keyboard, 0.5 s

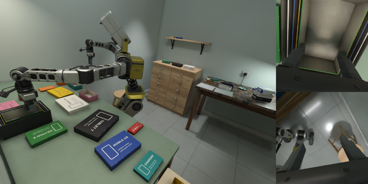R -463 363 1386, 0 100 -1, -47 1 88, 78. L -537 457 613, 0 100 0, -78 0 62, 71. Base. Camera 526, 5 41 91, 99 -11 0

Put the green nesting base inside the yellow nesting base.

L> f11 z3
